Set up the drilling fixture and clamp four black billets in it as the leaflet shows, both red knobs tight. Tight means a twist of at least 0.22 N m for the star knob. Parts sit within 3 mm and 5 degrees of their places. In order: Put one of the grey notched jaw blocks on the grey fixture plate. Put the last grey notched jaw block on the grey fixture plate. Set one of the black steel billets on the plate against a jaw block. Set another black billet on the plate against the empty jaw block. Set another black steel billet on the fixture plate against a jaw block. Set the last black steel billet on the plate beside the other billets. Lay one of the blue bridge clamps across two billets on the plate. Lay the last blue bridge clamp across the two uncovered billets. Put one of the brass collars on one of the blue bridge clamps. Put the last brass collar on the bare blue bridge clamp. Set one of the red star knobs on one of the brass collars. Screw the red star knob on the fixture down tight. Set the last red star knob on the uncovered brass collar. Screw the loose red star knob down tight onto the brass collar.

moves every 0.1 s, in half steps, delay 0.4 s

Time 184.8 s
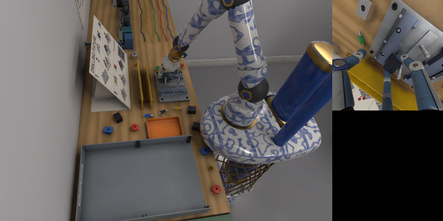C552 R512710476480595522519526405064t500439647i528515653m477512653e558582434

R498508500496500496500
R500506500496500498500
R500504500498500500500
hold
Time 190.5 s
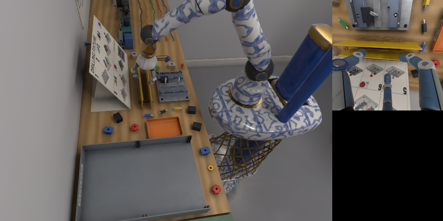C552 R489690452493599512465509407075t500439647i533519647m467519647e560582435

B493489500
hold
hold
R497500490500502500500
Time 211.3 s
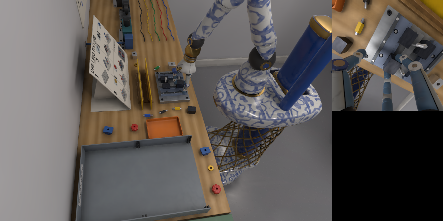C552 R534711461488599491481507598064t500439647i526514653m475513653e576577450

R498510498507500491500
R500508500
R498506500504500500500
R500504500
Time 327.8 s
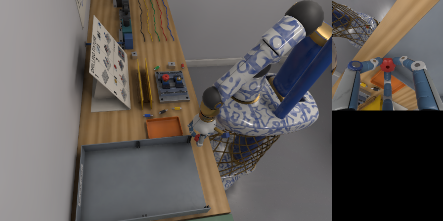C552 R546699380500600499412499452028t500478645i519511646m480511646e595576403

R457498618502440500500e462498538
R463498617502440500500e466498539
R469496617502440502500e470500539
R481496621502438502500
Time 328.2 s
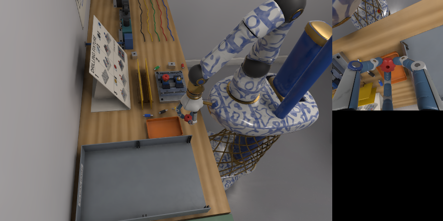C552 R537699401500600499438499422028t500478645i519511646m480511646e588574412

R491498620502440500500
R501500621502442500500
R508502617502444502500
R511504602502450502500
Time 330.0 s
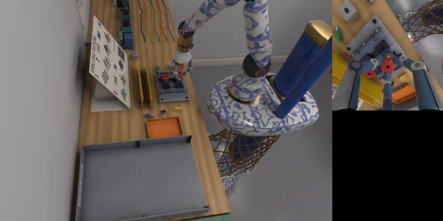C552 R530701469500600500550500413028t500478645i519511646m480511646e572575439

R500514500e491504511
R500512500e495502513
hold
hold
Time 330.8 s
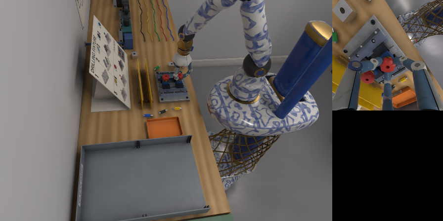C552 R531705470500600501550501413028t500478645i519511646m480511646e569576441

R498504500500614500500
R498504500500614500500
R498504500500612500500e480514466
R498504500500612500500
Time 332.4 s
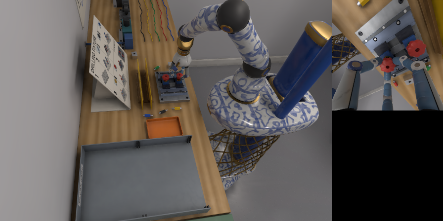C552 R531705470500600500460500592028t500478646i519510646m480511645e554591412

R498504498500614500500
R498504498500614500500
R498504500500612500500e481544472
R496504498500604500500
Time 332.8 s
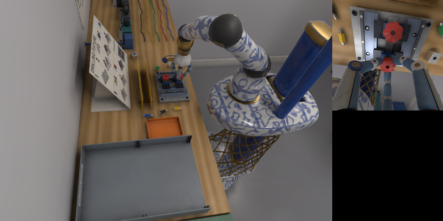C552 R531705470500600500542500591028t500478646i519511646m480511646e549599404

R496504498500566500500
R498504498500524500500
Rm524482484
hold
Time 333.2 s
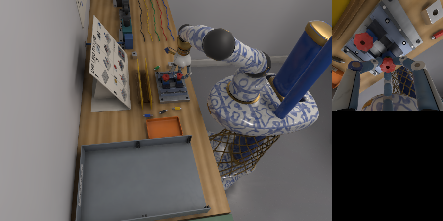C552 R531705470500600500596500528028t500479645i520511646m481512646e546608398

Rt500516493i478489489m519486489
Rt500505498i492496497m507495497
Rt500499500i501500500m500501500
Rt500499500i501500500m499501500
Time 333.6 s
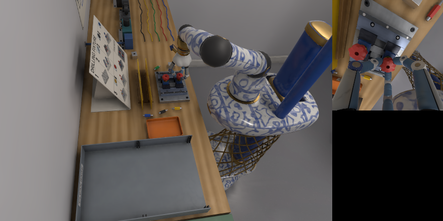C552 R531705470500600501600500508028t500479645i520511646m481512646e546609397

Rt500498500i501500500m499500500
Rt500498500i501500500m498500500
Rt500494500i504502500m495502500
Rt500494501i505503500m494503501
Rt500495501i504503500
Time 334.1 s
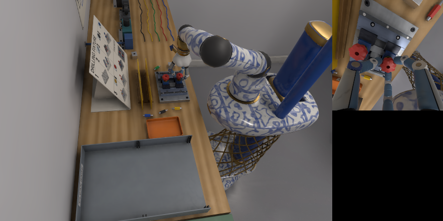C552 R531706470500600500600500509033t500477646i522512646m479513646e545609397

Ri502502500
R500498502500492500500t500498500m499500500
R500498502500454500500e503488508
R500500500500410500500
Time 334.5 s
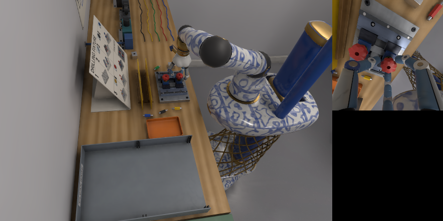C552 R531706470500600500600500509043t500471646i526514646m474515646e545609397

R500500500500392500500
R500500500500388500500e515464526
R500500502500388500500
R502498500500388500500
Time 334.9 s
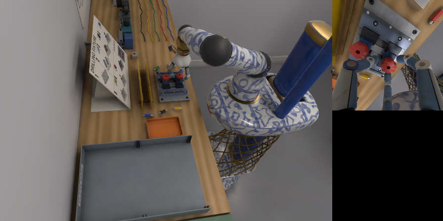C552 R531706470500600500594500533047t500469646i527516646m473516647e547606399

R502498500500388500500e521462532
R500500500500388500500
R498500500500388500500e520466536
R500498502500388500500
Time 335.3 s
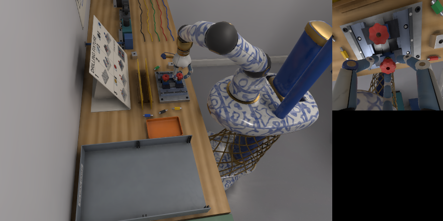C552 R531706470500600500547500588047t500468646i527516646m473516647e549599404

R502498502500388500500e522468541
R500500500500388500500
R500500500500388500500
R500498500500390500500e520478538
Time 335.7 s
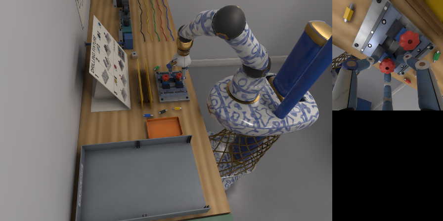C552 R531706470500600500454500589047t500468646i527516646m473516647e555589414

R502498500500388500500
R500500500500388500500
R500500502500388500500e515486534
R500500502500388500500
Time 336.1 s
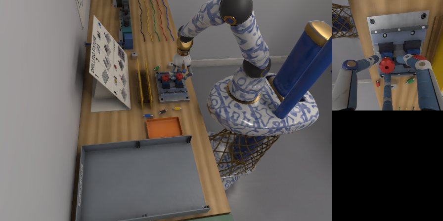C552 R531706470500600500403500523047t500468646i527516646m473516647e560583423

R500500498500388500500
R502500500500388500500
R502498500500388500500
R500498500500388500500e512496523
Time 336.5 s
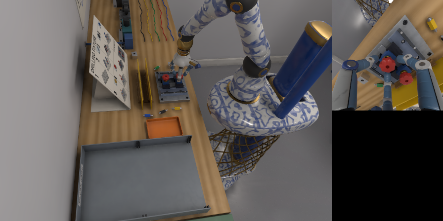C552 R531706470500600500419500441047t500468646i527516646m473516647e564579432

R500500500500390500500
R500500500500392500500
R502500502500408500500e514494536
R502500502500430500500e516496538
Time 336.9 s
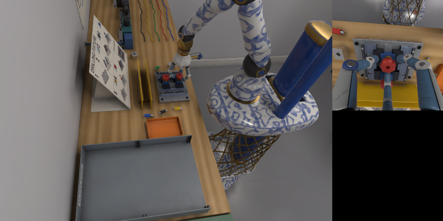C552 R531706470500600500492500400047t500468646i527516646m473516647e567577438

R500498502500460500500
hold
R500500498
hold
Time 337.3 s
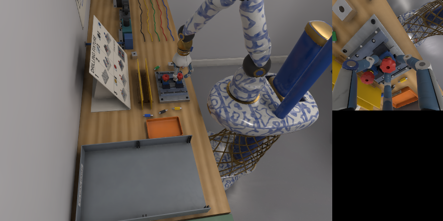C552 R531706470500600500562500422047t500468646i527516646m473516647e570576445

hold
hold
Rt500505500i495497500m505497500
Rt500511500i491495500m510494500
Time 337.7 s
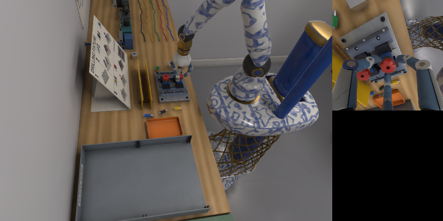C552 R531706470500600500570500429047t500468646i527516646m473516647e570576446

Rt500512500i490494500m511494500
Rt500502499i497498499m504498498
Rt500506496i490494494m512493493
Rt500513492i481489488m521488487
R500500502500524500500i481490490m520489489e501500506
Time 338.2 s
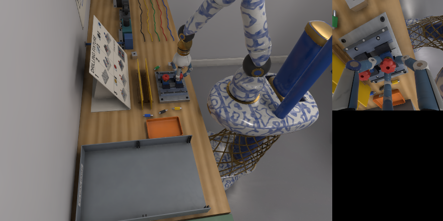C552 R531706470500600500570500429034t500476647i522513647m478513647e570576446

R500498502500570500500i482491491
R500498500500602500500t500513494i481490490m520488489
R500498500500610500500t500515494i478489488m523486487
R500498502500610500500t500517492i475488486m525484485
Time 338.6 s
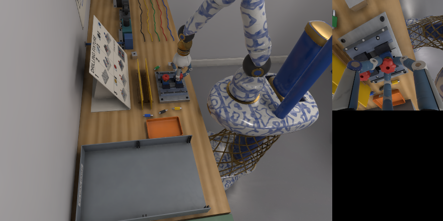C552 R531706470500600500569500427030t500478645i520511645m479512646e570576446

R498498502500612500500t500518491i473487484m526483483
R498498500500612500500m525483484
R498496502500610498500
R498496502500610498500e487506468
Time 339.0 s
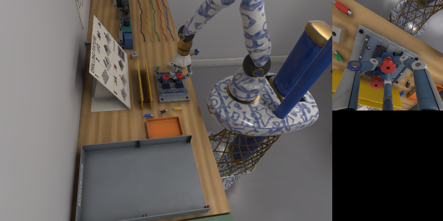C552 R531706470500600500491500400029t500478645i521511645m481512646e569576443

R498498502502610500500
R498498500502612500500
R498496502500612500500i472489484m523483485
R498496502500610500500e485510466
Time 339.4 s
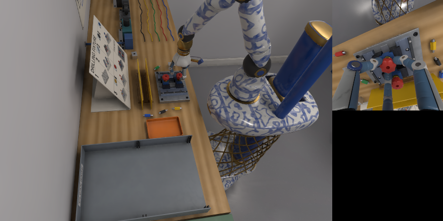C552 R531706470500600499419500441029t500478645i521510645m481512646e566578438

R498498502502610500500
R498498502502612500500
R498496502500612500500e482518460
R498496502500610500500t500520490i473490484
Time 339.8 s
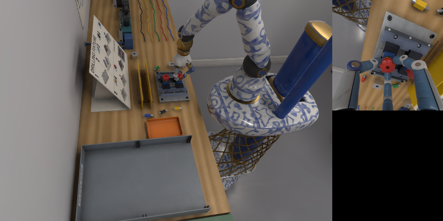C552 R531706470500600500402500522029t500477645i521509645m481511646e563580431

R498498502500610500500
R500498502502610500500e478524457
R498496502502612500500
R498496500500612500500
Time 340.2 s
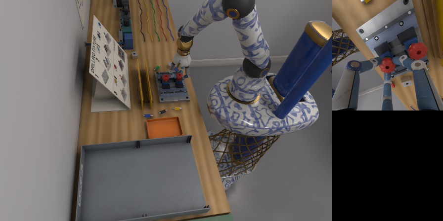C552 R531706470500600500452500588029t500477645i520510645m480510646e559584423

R498496500500610500500i475489485m526485483e478536457
R498496500500610500500
R498496500500612500500
R500496502500612500500e480540464
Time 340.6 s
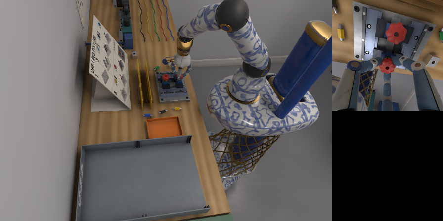C552 R531706470500600500534500594029t500478645i519511645m479510646e554589414

R498496500500610500500
R498496500500610500500
R498496500500612500500
R498496500500586500500t500517491i475486484m526483482e489532475
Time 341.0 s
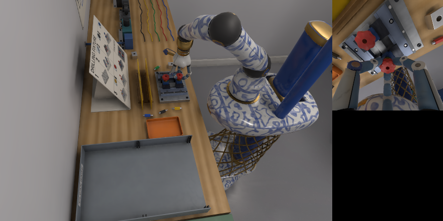C552 R531706470500600500593500537029t500478645i519512645m479511646e549598406

R498496500500540500500
R498496500500510500500
hold
hold
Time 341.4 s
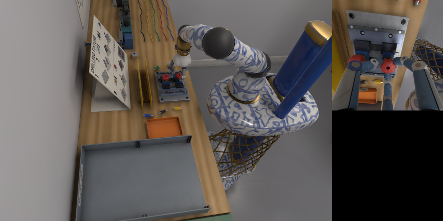C552 R531706470500600500592500461029t500479645i520512645m480512646e546606400

Rt500509496i486493493m513490493
Rt500501500i499500500m501500500
Rt500499500i501500500m499500500
Rt500498500i501500500m499500500
Rt500498499i500500499m499500499
Rt500497500i501500499m498501499
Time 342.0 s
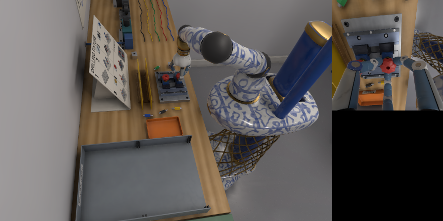C552 R531706470500600500590500457031t500478645i521512646m480513646e546607400

Rt500495501i503502500m495502500
Rt500494501i504503500
Ri503502501
Rt500497501
R500500500500476500500t500498501
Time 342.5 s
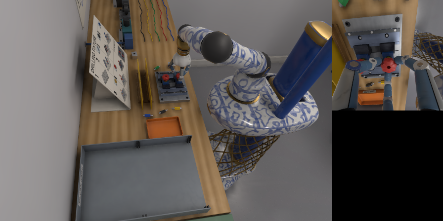C552 R531706470500600500590500457037t500475645i524513646m477514646e546606400

R500500500500432500500
R502500500500402500500
R502500500500392500500e518462524
R500498500500390500500
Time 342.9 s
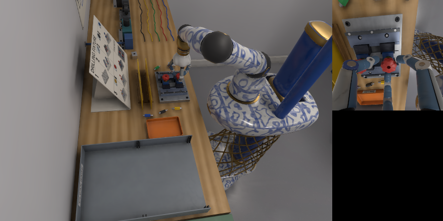C552 R531706470500600500592500460046t500469646i527516647m474515646e546606400

R500498500500390500500
R502500502500392502500e519464532
R502500500500392502500
R500500500500392500500
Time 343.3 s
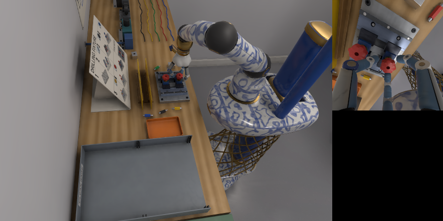C552 R531706470500600500595500531046t500469647i527516647m473515646e550597406

R500498500500392500500
R500498502500392500500e522470537
R502500500500390500500
R500500500500390500500
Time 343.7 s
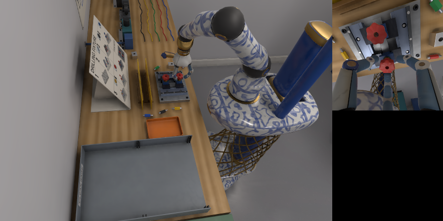C552 R531706470500600500541500591046t500469647i527516647m473515646e554590414

R500498500500392502500e520478536
R500498500500392500500
R502500500500392500500
R500500502500392500500
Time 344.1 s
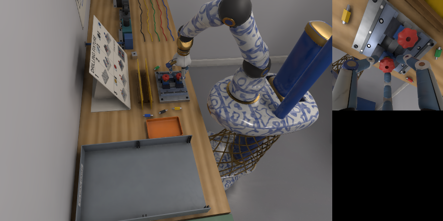C552 R531706470500600500460500591046t500469647i527516647m473515646e559583423

R500500502500392500500
R500500500500392500500
R502498500500392500500e513492526
R502498500500392500500
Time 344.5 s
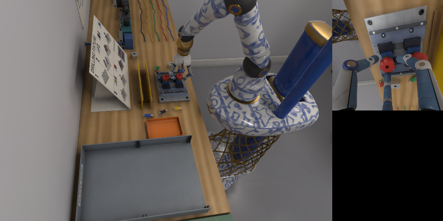C552 R531706470500600500405500532046t500469647i527516647m473515646e563579431

R500500498500390500500
R500500500498392500500
R500500502500392500500
R500500500500392500500
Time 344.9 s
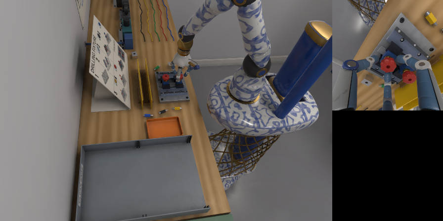C552 R531706470500600500413500451046t500469647i527516647m473515646e566577437

R502500500500392500500
R502498500500416500500
R500498500500460500500
hold
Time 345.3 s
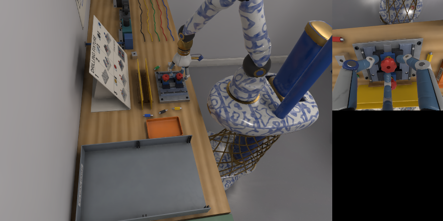C552 R531706470500600500477500403046t500469647i527516647m473515646e569576443

hold
hold
Rt500505500i495497500m504498500
Rt500511500i490494500m509495500
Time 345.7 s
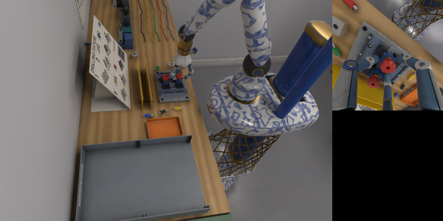C552 R531706470500600500526500403046t500469647i527516647m473515646e570576446

Rt500512500i489494500m510494500
Rt500502499i497498499m503498499
Rt500505496i490494494m511494494
Rt500513492i481489488m520489488
R500500500500526500500t500515493i480489488m521488488e493502487
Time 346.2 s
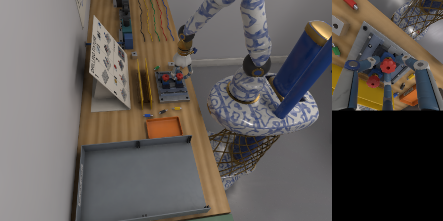C552 R531706470500600500526500403037t500474647i523513647m477514646e570576446

R500498500500570500500t500512495i482491490m519489490
R500498500500600500500
R500498502500610500500t500514494i478492489m521487489
R500498502500610500500t500516492i475491486m523485486
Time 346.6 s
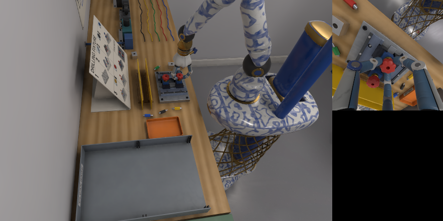C552 R531706470500600500526500403030t500478645i520511646m478512646e570576446

R498498500500610500500t500518491i472489484m525484484
R498498502500610500500e485508468
R498498502500612498500i472490484
R498498502500612498500
